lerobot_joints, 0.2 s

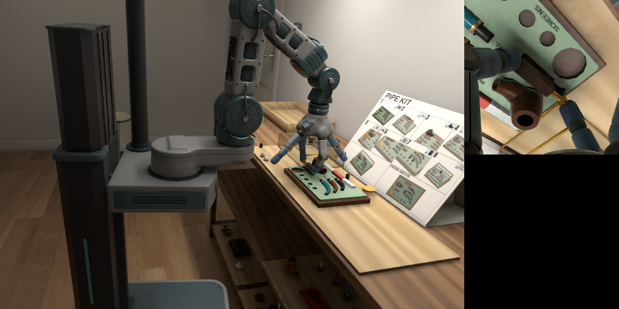R joints -7 -5 -4 137 1 47 -88, 468 67 62, -1 -1 -100, -16 99 -1, 64, tips 0 -41 157, 119 0 142, 0 42 158, -119 0 142. Torso joints 497. Base. Camera 99 -904 474, 12 92 -37, 99 -10 6
{"j1.pos": -6.8, "j2.pos": -4.9, "j3.pos": -4.2, "j4.pos": 137.3, "j5.pos": 0.7, "j6.pos": 47.5, "j7.pos": -88.2, "grip.pos": 40, "thumb_x.pos": 0.0, "thumb_y.pos": -40.6, "thumb_z.pos": 157.4, "index_x.pos": 119.4, "index_y.pos": 0.0, "index_z.pos": 142.3, "middle_x.pos": 0.0, "middle_y.pos": 42.5, "middle_z.pos": 157.6, "ring_x.pos": -119.3, "ring_y.pos": 0.0, "ring_z.pos": 142.5, "t1.pos": 496.8, "forward.pos": 0.0, "left.pos": 0.0, "turn_left.pos": 0.0}

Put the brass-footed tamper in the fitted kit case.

{"j1.pos": -6.5, "j2.pos": -4.8, "j3.pos": -3.6, "j4.pos": 138.2, "j5.pos": 0.3, "j6.pos": 45.7, "j7.pos": -88.0, "grip.pos": 31, "thumb_x.pos": 0.0, "thumb_y.pos": -38.9, "thumb_z.pos": 156.9, "index_x.pos": 118.8, "index_y.pos": 0.0, "index_z.pos": 143.2, "middle_x.pos": 0.0, "middle_y.pos": 38.9, "middle_z.pos": 156.9, "ring_x.pos": -119.0, "ring_y.pos": 0.0, "ring_z.pos": 142.8, "t1.pos": 496.8, "forward.pos": 0.0, "left.pos": 0.0, "turn_left.pos": 0.0}
